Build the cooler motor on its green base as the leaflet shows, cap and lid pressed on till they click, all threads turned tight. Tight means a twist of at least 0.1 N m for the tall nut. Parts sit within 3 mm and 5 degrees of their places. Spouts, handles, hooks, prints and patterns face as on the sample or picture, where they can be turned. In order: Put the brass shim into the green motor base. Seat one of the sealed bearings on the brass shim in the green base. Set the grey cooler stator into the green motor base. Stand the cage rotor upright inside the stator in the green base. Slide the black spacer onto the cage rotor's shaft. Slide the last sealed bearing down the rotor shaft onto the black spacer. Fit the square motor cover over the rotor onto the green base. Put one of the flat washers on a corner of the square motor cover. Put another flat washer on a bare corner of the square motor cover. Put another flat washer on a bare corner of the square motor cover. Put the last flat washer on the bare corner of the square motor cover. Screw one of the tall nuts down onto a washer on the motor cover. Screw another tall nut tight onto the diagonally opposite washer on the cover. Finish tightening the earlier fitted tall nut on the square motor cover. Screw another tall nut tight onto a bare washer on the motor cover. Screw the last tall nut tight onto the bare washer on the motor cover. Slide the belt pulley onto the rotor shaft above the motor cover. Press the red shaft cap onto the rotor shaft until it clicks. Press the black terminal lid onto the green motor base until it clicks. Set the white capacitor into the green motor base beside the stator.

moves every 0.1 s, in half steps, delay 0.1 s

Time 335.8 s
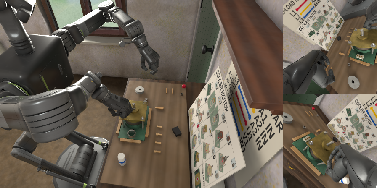C545 R473664376500599488600500506002t517534606i519558609m507544565r491541557l479541552e450578309 L505648434500600500427500568009t517470606i518436608m506457574r490460566l478461560e448601518

R499500498500516500500
R501500498500550500500r500502499
R499500498500568500500
R499500498498548499500
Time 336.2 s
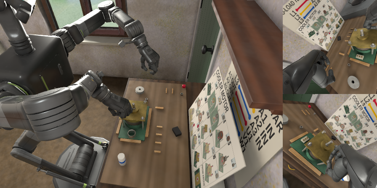C545 R473664376499599488600500493002t517534606i519558609m507545563r490542556l478542551e451579313 L505648434500600500427500568009t517470606i518436608m506457574r490460566l478461560e448601519

hold
R499500498500504500500
hold
R499500498500502500500
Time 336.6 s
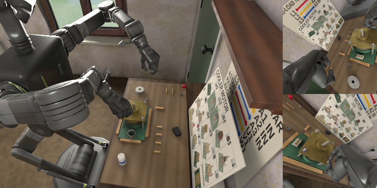C545 R473664376496599488596500472002t517534606i519558609m507545563r490543556l478542551e454580318 L505648434500600500427500568009t517470606i518436608m506457574r490460566l478461560e448601518

R499500498500522500500e506500521
R499500498500546500500
R499500498500544500500
R499500498500524500500
